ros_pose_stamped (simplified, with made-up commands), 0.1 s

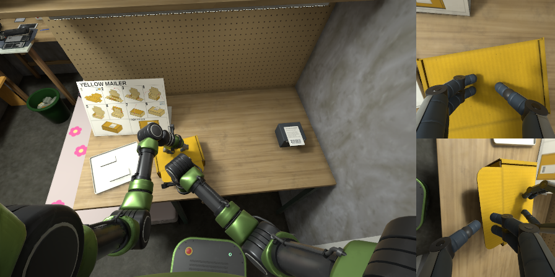R 410 137 113, 47 18 -86, 81 30 51, 16, tips 0 -17 146, 12 16 147, -12 16 147. L 556 191 91, 21 2 -98, 11 -99 0, 30, tips 0 24 146, 12 -23 147, -12 -23 146. Base. Camera 101 6 974, 51 4 -86, 7 -100 0
right_pose: {position: {x: 0.4097, y: 0.1371, z: 0.1131}, orientation: {x: 0.550, y: 0.793, z: 0.215, w: 0.150}}
right_gripper: {position: 0.0161}
right_thumb: {thumb_x: 0.0000, thumb_y: -0.0172, thumb_z: 0.1458}
right_index: {index_x: 0.0115, index_y: 0.0158, index_z: 0.1467}
right_middle: {middle_x: -0.0115, middle_y: 0.0160, middle_z: 0.1466}
left_pose: {position: {x: 0.5555, y: 0.1913, z: 0.0912}, orientation: {x: -0.993, y: -0.052, z: -0.104, w: 0.005}}
left_gripper: {position: 0.0303}
left_thumb: {thumb_x: 0.0000, thumb_y: 0.0244, thumb_z: 0.1456}
left_index: {index_x: 0.0115, index_y: -0.0230, index_z: 0.1466}
left_middle: {middle_x: -0.0115, middle_y: -0.0230, middle_z: 0.1463}
base: {forward: 0.0000, left: 0.0000, turn_left: 0.000}

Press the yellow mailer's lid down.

right_pose: {position: {x: 0.4284, y: 0.1443, z: 0.1055}, orientation: {x: 0.548, y: 0.793, z: 0.220, w: 0.149}}
right_gripper: {position: 0.0164}
right_thumb: {thumb_x: 0.0000, thumb_y: -0.0175, thumb_z: 0.1459}
right_index: {index_x: 0.0115, index_y: 0.0162, index_z: 0.1469}
right_middle: {middle_x: -0.0115, middle_y: 0.0159, middle_z: 0.1467}
left_pose: {position: {x: 0.5546, y: 0.1911, z: 0.0890}, orientation: {x: -0.993, y: -0.053, z: -0.104, w: 0.004}}
left_gripper: {position: 0.0305}
left_thumb: {thumb_x: 0.0000, thumb_y: 0.0243, thumb_z: 0.1460}
left_index: {index_x: 0.0115, index_y: -0.0232, index_z: 0.1462}
left_middle: {middle_x: -0.0115, middle_y: -0.0230, middle_z: 0.1461}
